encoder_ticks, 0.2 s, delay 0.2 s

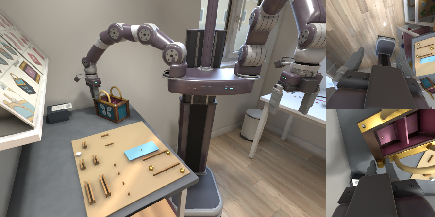R joints 109 58 19 57 0 46 115, -103 -679 140, 0 0 -100, 69 73 1, 29. L joints -4 11 23 100 0 47 4, 425 163 325, 0 0 -100, 0 -100 0, 94. Torso joints 817. Base. Camera 923 -259 578, -89 2 -45, 1 100 1
3283,2706,2263,2698,2051,2575,3354,29,2006,2172,2305,3187,2049,2577,2090,94,817,0,0,2048

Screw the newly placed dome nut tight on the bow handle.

3283,2709,2262,2694,2053,2580,2763,29,2006,2172,2305,3187,2049,2577,2090,94,817,0,0,2048
